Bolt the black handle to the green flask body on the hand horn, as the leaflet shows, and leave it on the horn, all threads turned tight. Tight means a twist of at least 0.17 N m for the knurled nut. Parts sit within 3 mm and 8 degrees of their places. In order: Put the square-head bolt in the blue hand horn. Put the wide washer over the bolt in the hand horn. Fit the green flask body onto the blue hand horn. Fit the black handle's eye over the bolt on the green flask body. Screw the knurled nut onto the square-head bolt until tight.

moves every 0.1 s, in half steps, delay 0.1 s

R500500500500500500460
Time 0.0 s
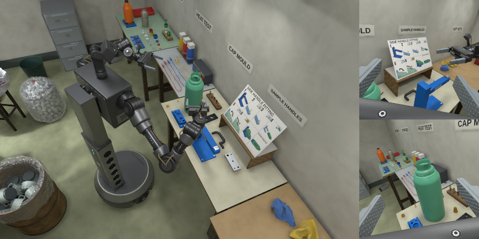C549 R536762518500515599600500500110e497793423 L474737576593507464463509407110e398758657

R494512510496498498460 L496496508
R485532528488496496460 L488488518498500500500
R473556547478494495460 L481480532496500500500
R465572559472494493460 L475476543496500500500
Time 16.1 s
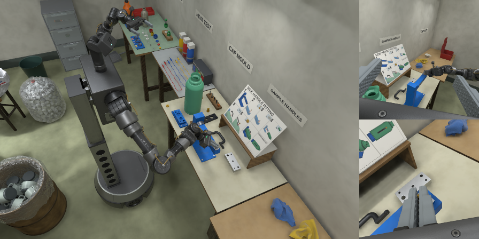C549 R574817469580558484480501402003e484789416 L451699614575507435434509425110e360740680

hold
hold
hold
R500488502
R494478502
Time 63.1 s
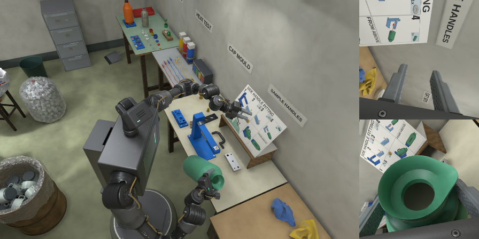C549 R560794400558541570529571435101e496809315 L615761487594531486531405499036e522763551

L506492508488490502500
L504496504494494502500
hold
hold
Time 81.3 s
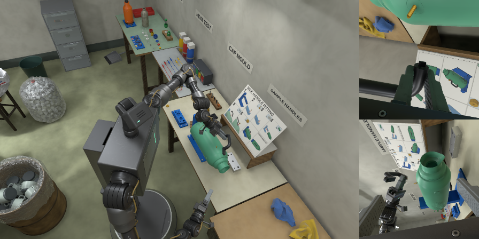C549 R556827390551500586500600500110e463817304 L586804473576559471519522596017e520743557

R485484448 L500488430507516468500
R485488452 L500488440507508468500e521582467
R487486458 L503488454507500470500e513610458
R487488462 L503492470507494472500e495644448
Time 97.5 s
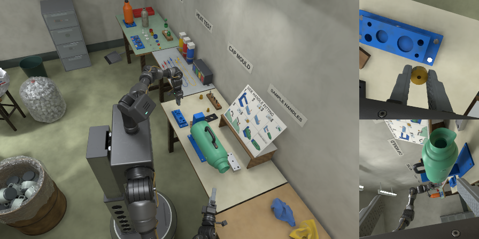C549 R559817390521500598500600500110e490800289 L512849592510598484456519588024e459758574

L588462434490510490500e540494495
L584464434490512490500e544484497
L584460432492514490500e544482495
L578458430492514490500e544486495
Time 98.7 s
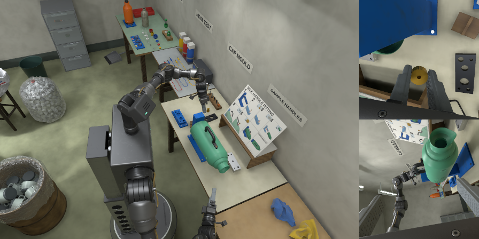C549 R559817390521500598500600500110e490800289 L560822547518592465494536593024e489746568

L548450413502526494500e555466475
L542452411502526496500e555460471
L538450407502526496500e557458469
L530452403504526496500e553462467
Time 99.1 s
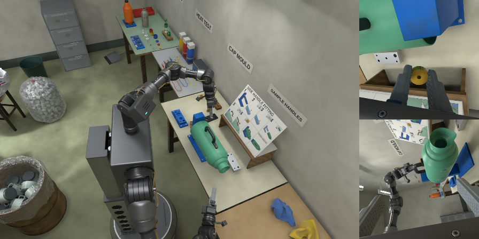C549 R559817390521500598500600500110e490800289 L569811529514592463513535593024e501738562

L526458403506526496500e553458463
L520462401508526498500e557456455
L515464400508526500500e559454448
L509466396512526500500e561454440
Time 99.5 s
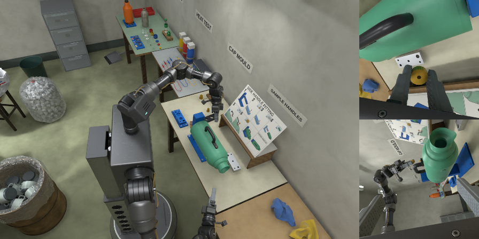C549 R559817390521500598500600500110e490800289 L574804511511593465529531591024e509732556

L505472396514526500500e560452432
L501480396518526500500e562448420
L499486396522524501500e566444402
L496498404528522503500e563448390
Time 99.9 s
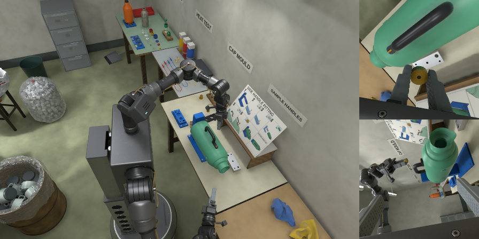C549 R559817390521500598500600500110e490800289 L575798489505596473546522586024e522721542

L494510414532518503500e559456380
L494526430530514501500e549468385
L495538448524510501500e536490409
L495544470514506500500
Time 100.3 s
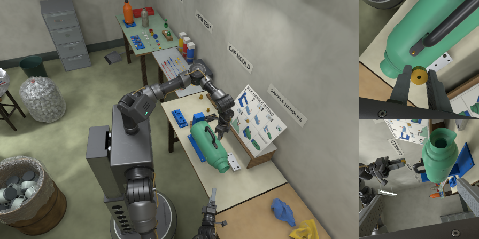C549 R559817390521500598500600500110e490800289 L575800471500600494557505582024e534712518

L498540488
L500524500500502500500
L500508502
L500500500500500500500
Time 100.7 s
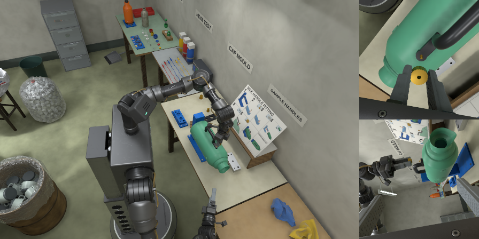C549 R559817390521500598500600500110e490800289 L574807467500600500559500581024e538715511

hold
hold
L492510506
L486522512
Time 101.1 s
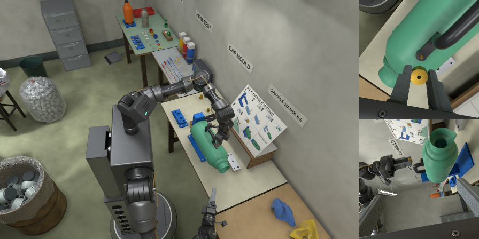C549 R559817390521500598500600500110e490800289 L574808467500600500559500581024e538716511

L486526510
L490522506
L494516504
L498510500
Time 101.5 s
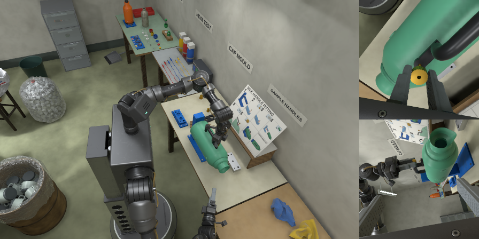C549 R559817390521500598500600500110e490800289 L572812469500600500559500581024e537719513

L500504500
L500502500
hold
hold
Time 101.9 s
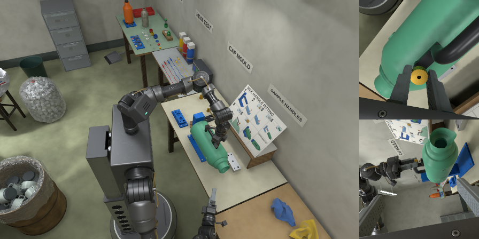C549 R559817390521500598500600500110e490800289 L571814469500600500559500581024e537720513

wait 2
L500502500
L500504500
L500506500
L500506500
hold
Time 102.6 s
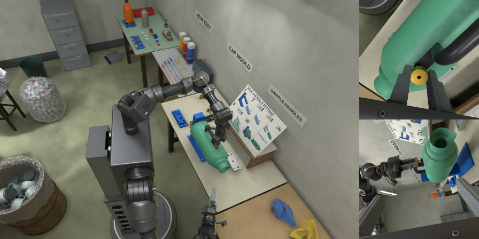C549 R559817390521500598500600500110e490800289 L571814469500600500559500581024e538720513

L500504500
L498506500
L498506500
L500504500
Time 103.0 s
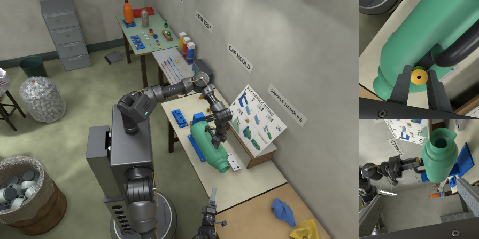C549 R559817390521500598500600500110e490800289 L571816469500600500559500581024e538721513

L500500500
hold
hold
hold
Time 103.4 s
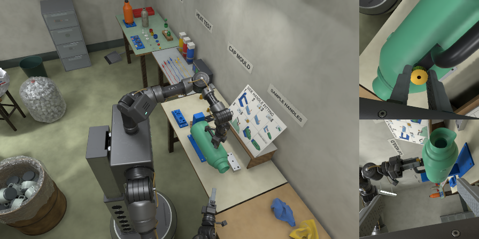C549 R559817390521500598500600500110e490800289 L571816469500600500559500581024e538721513

hold
hold
L498500500500532500500
L498500500500566500500
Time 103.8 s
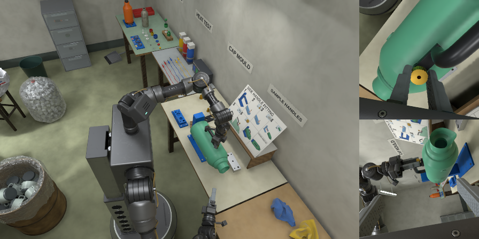C549 R559817390521500598500600500110e490800289 L571816469500600500559500581024e538721513

L498500500500592500500
L498500500500606502500e500476488
L498500500500612502500
L498500500500612500500
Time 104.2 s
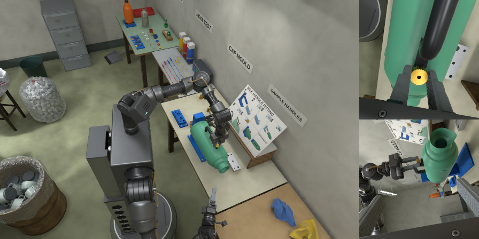C549 R559817390521500598500600500110e490800289 L572816469500600500597500523024e538717511

L498500498500614500500e500474484
L498500498500614500500
L498500500500614502500e500486490
L498500500500614502500
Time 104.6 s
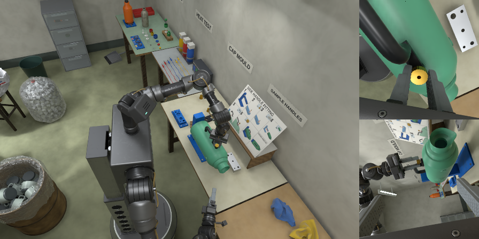C549 R559817390521500598500600500110e490800289 L572816469500600500589500454024e538713509

L498500500500614500500e500502500
L498500500500614500500
L498500500500612500500e500506504
L498500500500614500500
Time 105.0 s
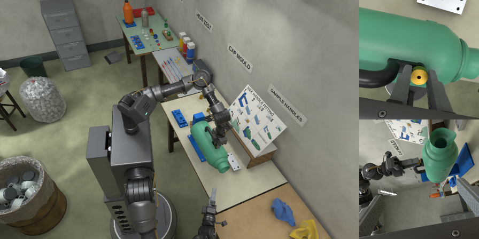C549 R559817390521500598500600500110e490800289 L572816469500600500528500404024e537712508

L498500500500612500500e500504504
L498500500500612502500
L498500500500614502500e502504498
L498500500500614500500e500504504
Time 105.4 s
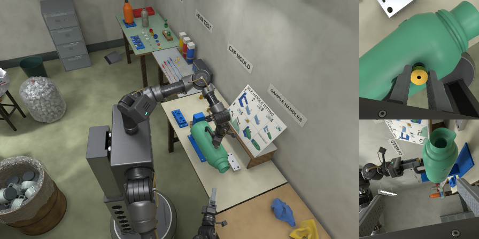C549 R559817390521500598500600500110e490800289 L572816469500600500449500414024e537712508

L498500500498612500500e500506506
L498500500500614500500
L498500500500614500500e500502500
L498500500500612502500
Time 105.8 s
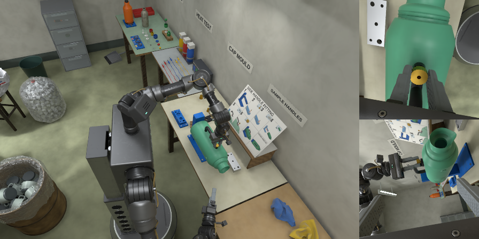C549 R559817390521500598500600500110e490800289 L572816469500600500402500479024e538712508

L498500500500614502500e500506504
L498500500500610502500
L498500500500580500500
L498500500500546500500
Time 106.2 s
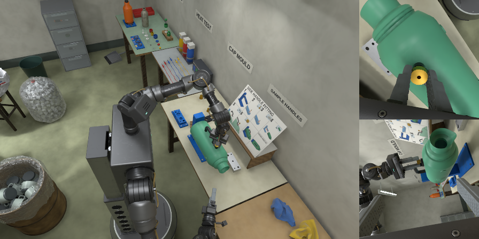C549 R559817390521500598500600500110e490800289 L572816469500600500417500556024e537712508

L498500500500528502500
L500500500500526502500
L500500500500526500500
L498500500500524500500
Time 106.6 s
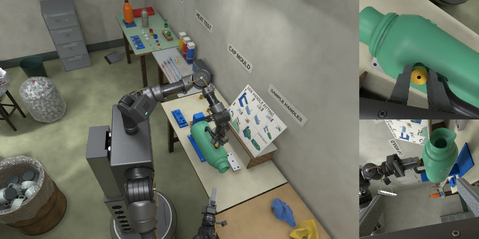C549 R559817390521500598500600500110e490800289 L572816469500600500436500577023e537711507

L498500500500516500500
hold
hold
L500502500500500500510
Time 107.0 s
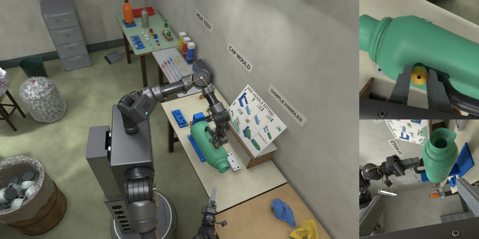C549 R559817390521500598500600500110e490800289 L571816469500600500446500584023e537710507

L500502500500500500509
hold
L500498500
L500498500498494500500
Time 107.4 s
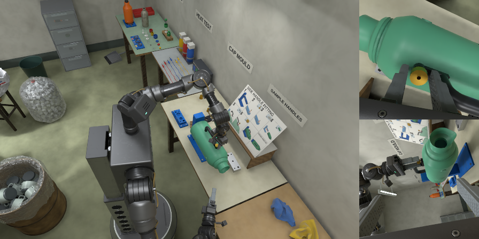C549 R559817390521500598500600500110e490800289 L571816469500600500446500584032e537710506

L500490500498466500500
L498484502500434500500
L500488502500406500500
L500496500500392500500
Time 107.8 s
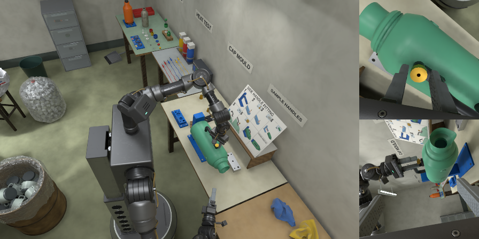C549 R559817390521500598500600500110e490800289 L571814469500600500422500562032e537710508

L500500500500384502500
L500500500500382502500
L500500500500380500500
L498500500502382500500e500518510
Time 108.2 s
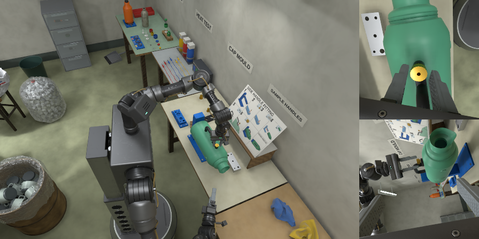C549 R559817390521500598500600500110e490800289 L572814469500600500401500484032e537716511

L498500502500382500500
L500500500500382500500
L500500500500382500500e500518508
L500500500502382500500e502502496
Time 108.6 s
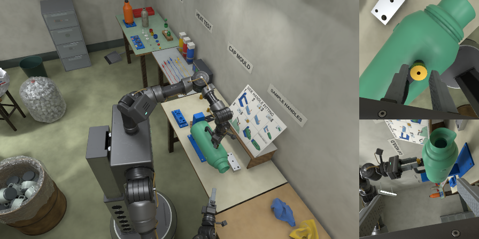C549 R559817390521500598500600500110e490800289 L571814469500600500447499415032e537720514

L500500500502382500500
L500500498500382500500e500500500
L500500500500384500500e500500500
L500498500500384500500e500494498
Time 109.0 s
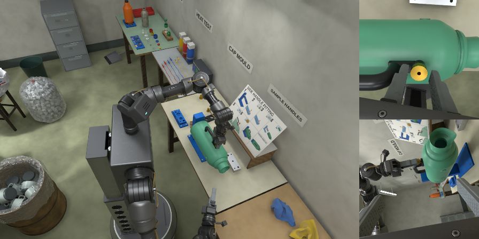C549 R559817390521500598500600500110e490800289 L571814469500600500538500408032e538721514

L500500500500382500500e500498500
L500500500500382500500e500496498
L500500500500382500500e500498498
L500500500500382500500e500502500
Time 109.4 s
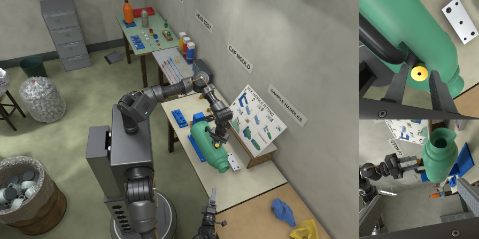C549 R559817390521500598500600500110e490800289 L572814469500600500591500458032e538721514

L498500500500382500500e500500500
L500500502500380500500
L500498500500382500500e500500500
L500500500500384500500e500500500
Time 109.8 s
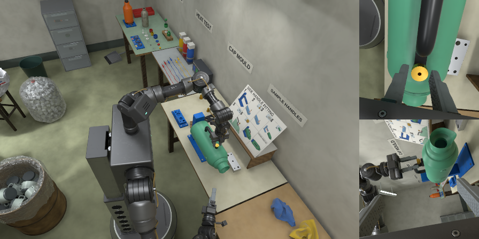C549 R559817390521500598500600500110e490800289 L572814469500600500591500541032e538721514

L498500500500384500500e500496498
L498502500500384500500e500500500
L500508500500396500500
L500514500500414500500
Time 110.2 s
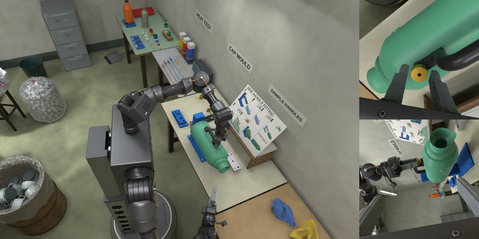C549 R559817390521500598500600500110e490800289 L571814469500600500532500595032e537721514

L500512500500448500500
L500504500500480500500
hold
L498500500
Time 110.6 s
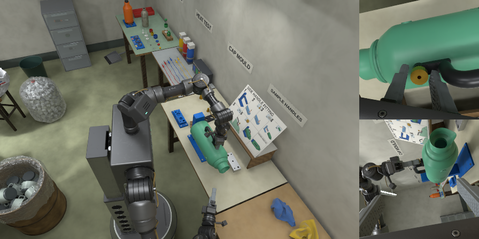C549 R559817390521500598500600500110e490800289 L571816469500600500501500600032e538725514

hold
L500500502500500500480
hold
L500500500
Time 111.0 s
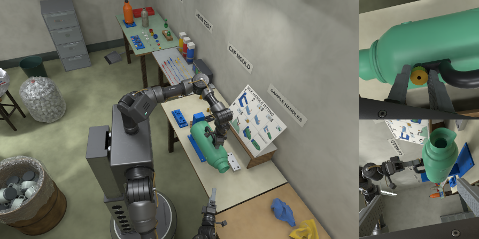C549 R559817390521500598500600500110e490800289 L571816469500600500501500600024e538725514

hold
L500500500500518500500
L500500500500550500500
L500500500500580500500e500482494
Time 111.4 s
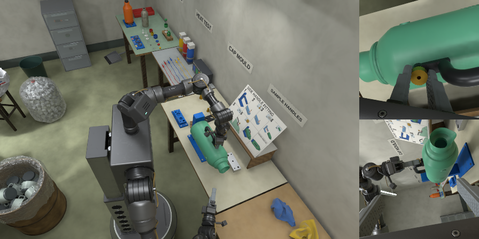C549 R559817390521500598500600500110e490800289 L571816469500600500510500600023e538725514

L500500500500602500500
L500500500500614500500e500472488
L500500498500618500500
L500500498500618500500
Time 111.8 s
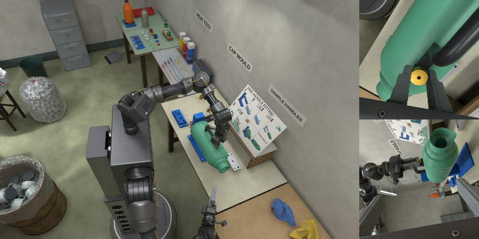C549 R559817390521500598500600500110e490800289 L571816469500600500574500567023e538720513

L500500498500618500500e500474486
L498500498500618500500
L498500498500618500500
L498500498500616502500
